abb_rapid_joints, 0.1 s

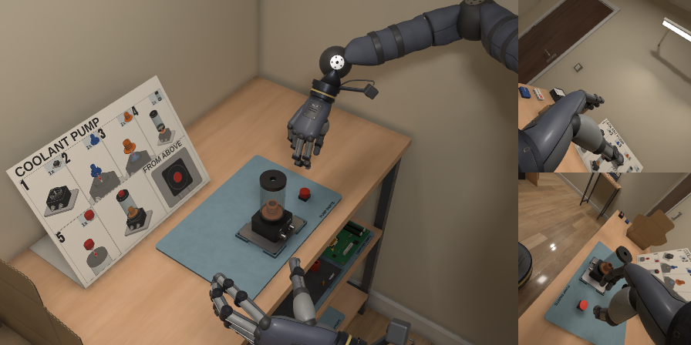R joints 79 65 -98 87 121 -50 -63, 530 -321 996, 0 0 -100, 38 93 0, 38, tips 15 20 124, 24 73 125, 6 73 125, -10 40 66, -22 39 59. L joints -3 30 -1 129 15 -19 103, 532 206 1227, 60 -79 11, -77 -61 -19, 96, tips 15 12 123, 21 -106 124, 4 -106 125, -13 -107 122, -28 -104 102. Torso joints 816. Camera 426 673 1860, 16 -72 -68, -97 -23 0
T_ROB_R: MoveAbsJ [79.3,65.4,-97.5,86.7,120.7,-50.0,-62.9], vmax, fine, tool0;
T_ROB_R: g_MoveTo 37.8;
T_ROB_R: Set_thumb [14.6,20.4,124.3];
T_ROB_R: Set_index [23.6,73.1,125.2];
T_ROB_R: Set_middle [6.2,73.3,125.1];
T_ROB_R: Set_ring [-9.8,40.2,65.8];
T_ROB_R: Set_little [-21.5,39.2,59.3];
T_ROB_L: MoveAbsJ [-2.6,30.3,-1.2,128.6,15.1,-18.6,102.9], vmax, fine, tool0;
T_ROB_L: g_MoveTo 96.0;
T_ROB_L: Set_thumb [15.0,12.0,123.1];
T_ROB_L: Set_index [21.1,-105.6,124.2];
T_ROB_L: Set_middle [4.0,-106.2,125.3];
T_ROB_L: Set_ring [-12.6,-106.9,121.5];
T_ROB_L: Set_little [-28.1,-104.4,102.2];
Set_torso [816.2];

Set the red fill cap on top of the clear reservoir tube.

T_ROB_R: MoveAbsJ [76.3,63.3,-96.3,81.0,125.0,-55.4,-75.8], vmax, fine, tool0;
T_ROB_R: g_MoveTo 37.7;
T_ROB_R: Set_thumb [14.6,20.3,124.5];
T_ROB_R: Set_index [23.7,72.8,125.8];
T_ROB_R: Set_middle [6.2,73.5,125.1];
T_ROB_R: Set_ring [-9.9,40.2,65.8];
T_ROB_R: Set_little [-21.3,39.2,59.4];
T_ROB_L: MoveAbsJ [-2.4,30.3,-1.2,128.8,15.1,-18.9,102.9], vmax, fine, tool0;
Set_torso [814.8];
